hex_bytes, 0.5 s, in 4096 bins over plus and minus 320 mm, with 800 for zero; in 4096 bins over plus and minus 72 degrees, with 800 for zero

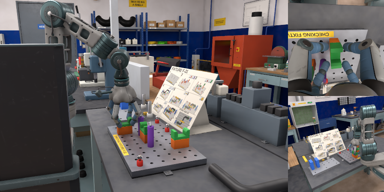R -86 317 958, 2 99 15, 44 -14 89, 56, tips 0 -38 157, 37 0 156, 0 37 156, -38 0 156. Base. Camera 401, 0 22 98, 100 1 0

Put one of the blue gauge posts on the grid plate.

81983B72F800800800A5A8008238037DB8008028007E2802825800802800800800
